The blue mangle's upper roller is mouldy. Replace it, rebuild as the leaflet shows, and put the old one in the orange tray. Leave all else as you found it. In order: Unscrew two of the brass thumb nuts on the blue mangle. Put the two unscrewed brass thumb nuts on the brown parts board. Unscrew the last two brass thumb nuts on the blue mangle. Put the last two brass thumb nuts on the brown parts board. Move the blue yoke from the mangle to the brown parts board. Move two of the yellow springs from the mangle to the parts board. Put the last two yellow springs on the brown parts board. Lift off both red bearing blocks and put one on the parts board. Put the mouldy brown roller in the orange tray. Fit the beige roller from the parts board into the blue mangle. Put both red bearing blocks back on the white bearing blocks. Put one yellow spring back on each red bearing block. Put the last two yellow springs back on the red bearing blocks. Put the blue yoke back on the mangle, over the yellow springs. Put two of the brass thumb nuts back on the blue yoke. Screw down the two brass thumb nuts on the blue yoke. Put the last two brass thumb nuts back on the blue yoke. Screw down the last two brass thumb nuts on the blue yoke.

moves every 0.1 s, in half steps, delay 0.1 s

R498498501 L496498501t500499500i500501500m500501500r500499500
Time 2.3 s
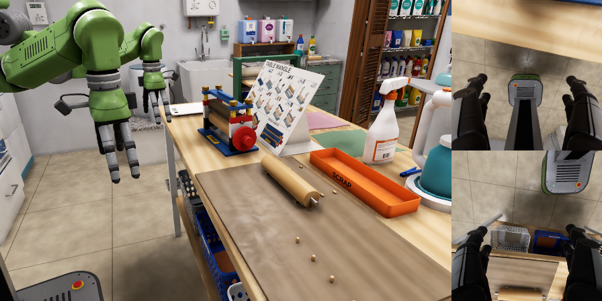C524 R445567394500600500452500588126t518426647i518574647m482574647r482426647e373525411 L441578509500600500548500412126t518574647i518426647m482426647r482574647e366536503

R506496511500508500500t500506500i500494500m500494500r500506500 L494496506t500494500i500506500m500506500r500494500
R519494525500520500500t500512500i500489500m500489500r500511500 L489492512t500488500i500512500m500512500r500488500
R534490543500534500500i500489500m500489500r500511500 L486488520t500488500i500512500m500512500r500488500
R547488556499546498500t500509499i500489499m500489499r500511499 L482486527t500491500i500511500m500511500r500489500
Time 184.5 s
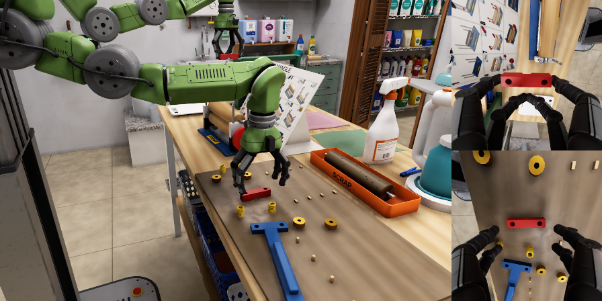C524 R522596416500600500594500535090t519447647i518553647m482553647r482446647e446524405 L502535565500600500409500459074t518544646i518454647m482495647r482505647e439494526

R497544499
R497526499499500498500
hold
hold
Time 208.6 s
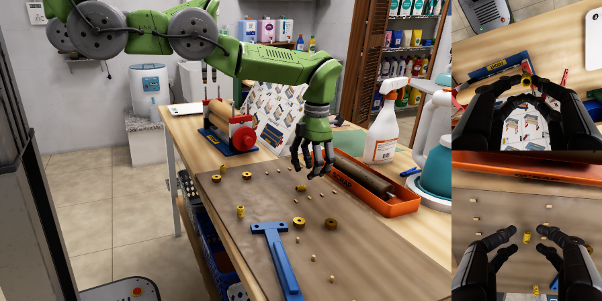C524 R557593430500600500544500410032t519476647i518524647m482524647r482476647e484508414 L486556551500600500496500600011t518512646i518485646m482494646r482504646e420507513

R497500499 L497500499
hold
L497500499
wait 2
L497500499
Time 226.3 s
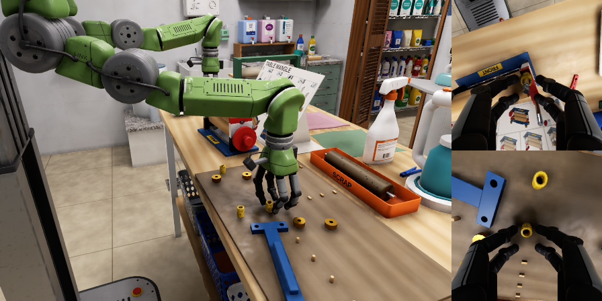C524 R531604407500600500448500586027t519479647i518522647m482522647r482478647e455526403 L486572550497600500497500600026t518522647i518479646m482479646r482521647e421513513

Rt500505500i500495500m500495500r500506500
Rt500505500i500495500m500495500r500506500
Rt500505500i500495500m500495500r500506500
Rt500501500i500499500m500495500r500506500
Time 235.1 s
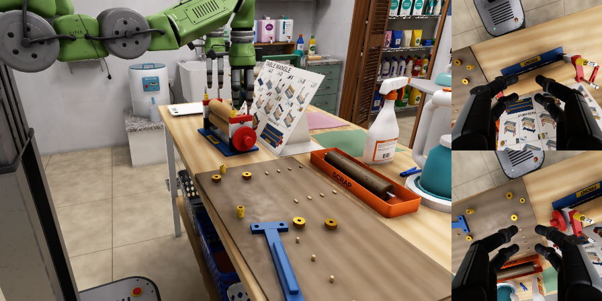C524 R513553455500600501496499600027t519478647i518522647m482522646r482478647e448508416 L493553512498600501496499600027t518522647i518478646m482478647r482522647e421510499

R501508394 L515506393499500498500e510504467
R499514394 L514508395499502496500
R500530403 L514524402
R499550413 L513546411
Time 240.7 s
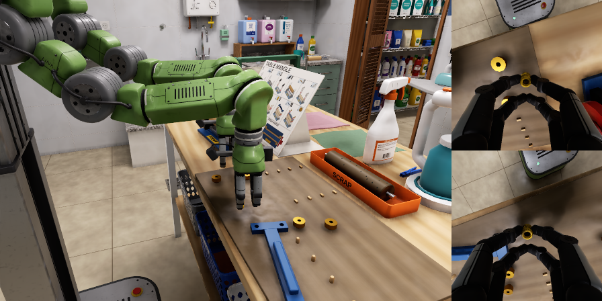C524 R514597401500600500497500600011t519487646i518515646m482507646r482496646e436534401 L503597456500600500496500600011t518511646i518484646m482495646r482505646e429530479

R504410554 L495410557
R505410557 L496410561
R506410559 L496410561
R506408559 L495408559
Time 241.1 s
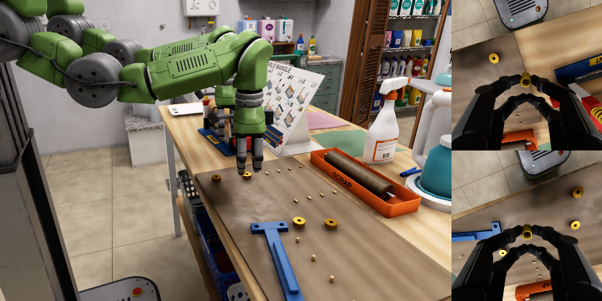C524 R515578411501600500497500600011t519487646i518515646m482507646r482496646e438527403 L503578466501600500496500600011t518511646i518484646m482495646r482505646e427526483

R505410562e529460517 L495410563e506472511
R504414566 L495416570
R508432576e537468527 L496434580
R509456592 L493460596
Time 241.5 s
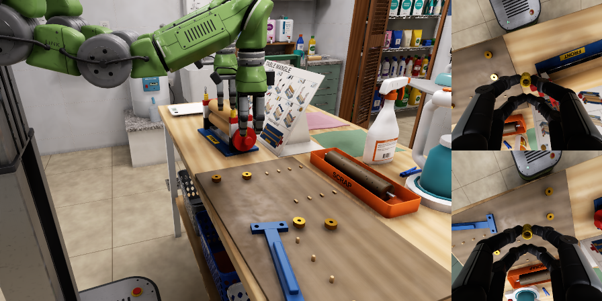C524 R516560425501600500496501600011t519487646i518515646m482507646r482496646e444518407 L502559480501600500496500600011t518511646i518484646m482495646r482505646e428519488

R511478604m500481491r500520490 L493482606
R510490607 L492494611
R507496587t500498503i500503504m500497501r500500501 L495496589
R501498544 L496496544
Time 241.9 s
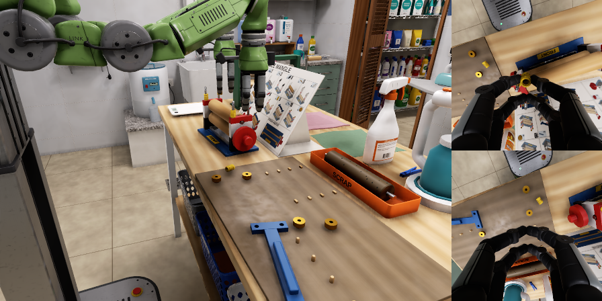C524 R519554445500600499496501600000t519494643i518506643m482507646r482496646e452512415 L501554501500600499496501600011t518511646i518484646m482495646r482505646e427514496

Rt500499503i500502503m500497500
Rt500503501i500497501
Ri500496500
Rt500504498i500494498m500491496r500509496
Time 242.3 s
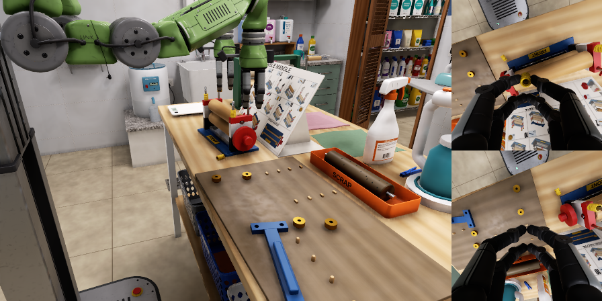C524 R519554451500600499496501600000t519493647i518508646m482507648r482494648e453512417 L501554507500600500496500600011t518511646i518484646m482495646r482505646e427514498

Rt500508496i500488494m500485493r500514493
Rt500504498i500495498m500492497r500507497
Ri500495498r500507497
R491508505500496500500t500501499i500498499m500495498r500505497 L497498510
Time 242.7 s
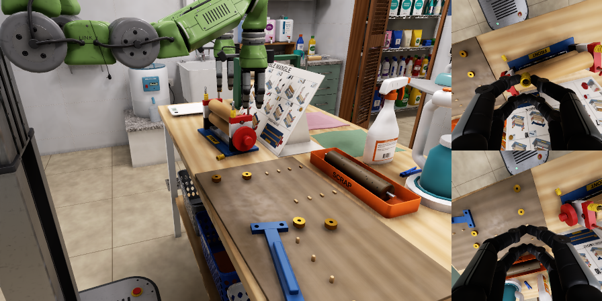C524 R519554451500600500496500600000t519494646i518506646m482506647r482494647e453512417 L501554507500600500496500600011t518511646i518484646m482495646r482505646e427514498

R478526516500488500500t500494500i500505500m500504499r500496499 L495498529
R464546530500480500500t500485500i500514500m500514499r500486499 L494500555
R453562542500474500500t500483500i500517500m500518499r500482499 L493500577
R448574552500470500500 L494500591
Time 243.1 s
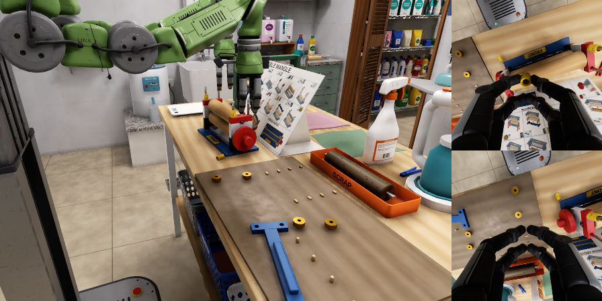C524 R515559454500600500488500599006t519489647i518510646m482509646r482491647e450516417 L500554513500600500496500600011t518511646i518484646m482495646r482505646e427514500

R446580553500468500500m500509500r500491500 L496500597
R446578553502466499500 L496502597
R444578552502466499500m500501500r500499500 L496500597
R446576551502468499500 L494502591
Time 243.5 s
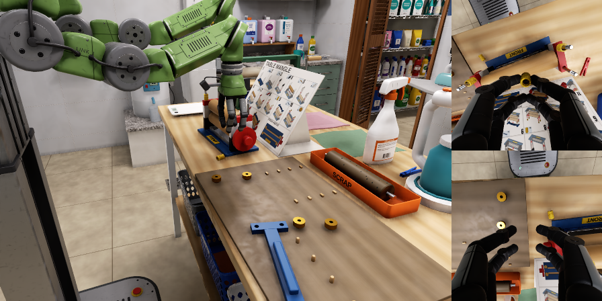C524 R504576466500600499465501594031t519476646i518524646m482524646r482476646e445525419 L500554534500600499496501600011t518511646i518484646m482495646r482505646e430512509

R447574548502470499500 L493502587
R455562541502474499500 L494502574
R468546528502480499500 L497504552
R481528517502488499500 L497504529502502499500
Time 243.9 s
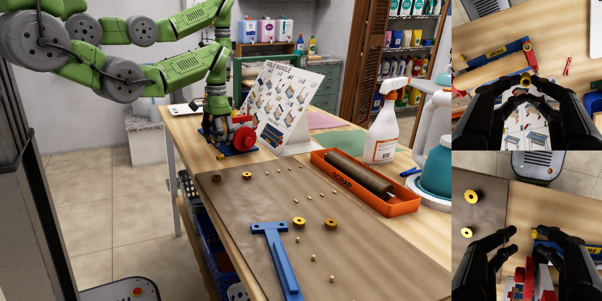C524 R494592476500600499445501584032t519476646i518524646m482524646r482476646e440532420 L499555552500600499496501600011t518511646i518484646m482495646r482505646e432510518

R489512506502494499500 L497502510
hold
hold
hold
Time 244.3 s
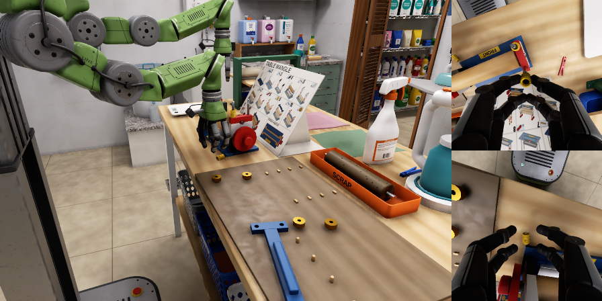C524 R491596479500600500440500580032t519476646i518524646m482524646r482476646e440533421 L499556557500600500497500600011t518511646i518484646m482495646r482505646e433510520

hold
hold
hold
hold
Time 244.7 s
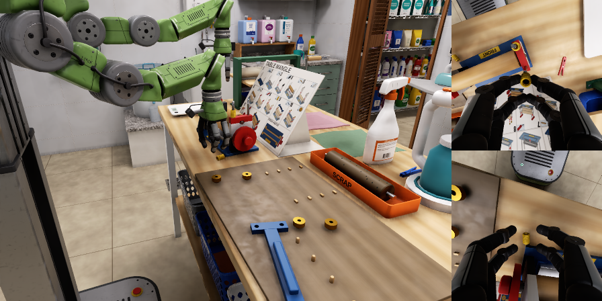C524 R491596479500600500440500580032t519476646i518524646m482524646r482476646e440533421 L499556557500600500497500600011t518511646i518484646m482495646r482505646e433510519

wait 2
L499500496501500502500
L501504496503500503500t500486493i500519492
L501506496503500503500
L499510496
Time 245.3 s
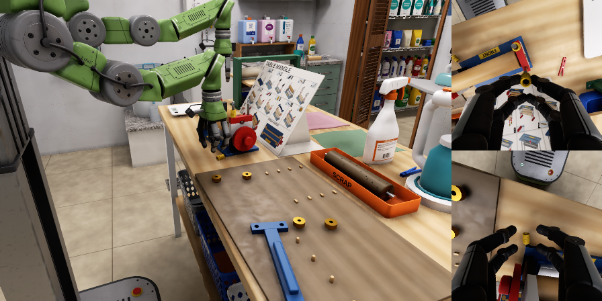C524 R491596479500600500440500580032t519476646i518524646m482524646r482476646e440533421 L499557556498600501497499600011t518511646i518484646m482495646r482505646e433510519

L499516496
L499524498
L497528499
L497530499
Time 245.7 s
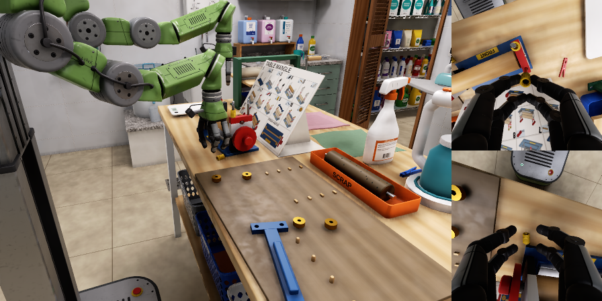C524 R491596479500600500440500580032t519476646i518524646m482524646r482476646e440533421 L499561556498600501497499600011t518511646i518484646m482495646r482505646e434512519

L499532498
L499532496
L499530496
L497528499
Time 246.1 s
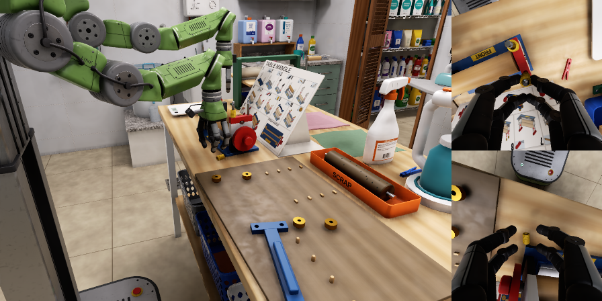C524 R491596479500600500440500580032t519476646i518524646m482524646r482476646e440533421 L499568556498600501497499600011t518511646i518484646m482495646r482505646e433516519

L497516499
hold
hold
hold
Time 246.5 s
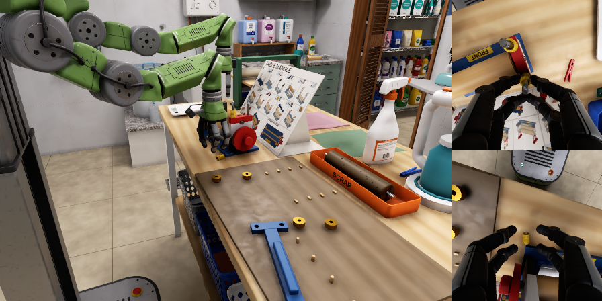C524 R491596479500600500440500580032t519476646i518524646m482524646r482476646e440533421 L499572556498600501497499600011t518511646i518484646m482495646r482505646e433518519

hold
L499498496
hold
hold
hold
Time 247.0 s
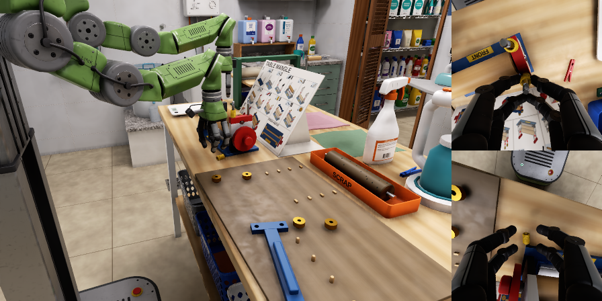C524 R491596479500600500440500580032t519476646i518524646m482524646r482476646e440533421 L499572556498600501497498600011t518511646i518484646m482495646r482505646e433518518

Lt500493497i500510497m500509496r500491496
Lt500501500i500501500m500501500r500499500
Li500499500m500499500r500501500
Lt500501500i500498500m500499500r500502500
Lt500501499m500498499r500502499
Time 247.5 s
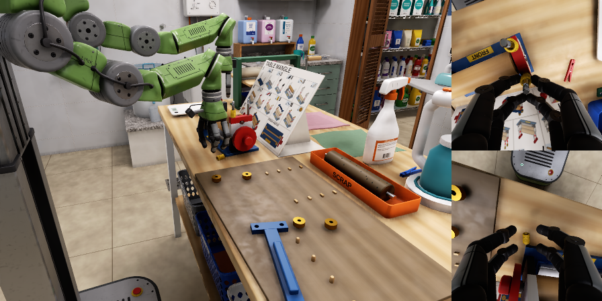C524 R491596479500600500440500580032t519476646i518524646m482524646r482476646e440533421 L499572556498600501497499600014t518513646i518483647m482493647r482507647e433518518

Lt500502500i500497500m500498500r500502500
Lt500509500i500492500m500487500r500512500
Li500493500r500513501
Lt500505500i500496499m500489500r500511500
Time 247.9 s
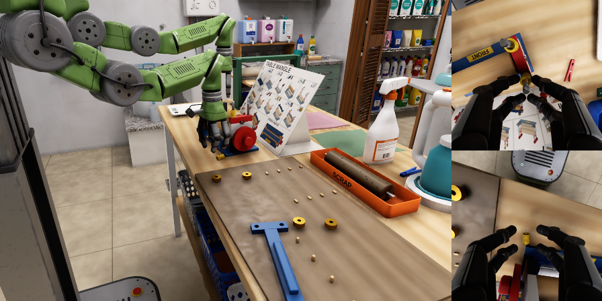C524 R491596479500600500440500580032t519476646i518524646m482524646r482476646e440533421 L499572556498600501497499600020t518516646i518480647m482490646r482510646e433518518

Li500501500
R499510498500498500500 Li500503500r500502500
R501532497498494501500 Li500503500
R502540495
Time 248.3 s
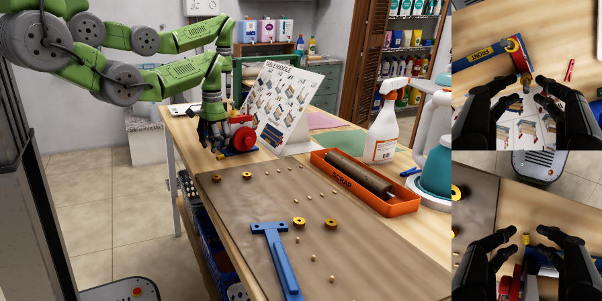C524 R491597479500600500440500580032t519476646i518524646m482524646r482476646e440533421 L499572556498600501497498600028t518521646i518477647m482479646r482521646e433518518

R501534497500498500500
R499528498
R497524497502500499500
R497516497
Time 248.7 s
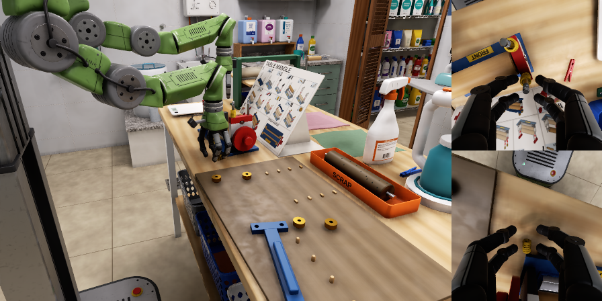C524 R492605479500600499438501578032t519476646i518524646m482524646r482476646e440535422 L499572556498600501497498600027t518521646i518478646m482479646r482521647e433518518

hold
R499500498
Rt500502500i500498500m500498500r500502500
Rt500505500i500495500m500496500r500504500
hold
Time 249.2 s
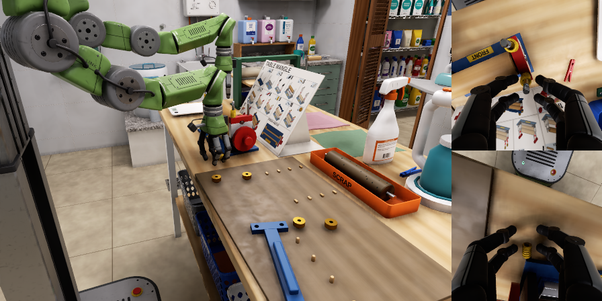C524 R492607478500600500438500578032t519476646i518524646m482524646r482476646e440536421 L499572556498600501497498600027t518521646i518478646m482479646r482521647e433518518

Rt500505500i500495500m500496500r500504500
Rt500505500i500495500m500496500r500504500
Ri500495500m500496500r500504500
Rt500505500i500495500m500496500r500504500
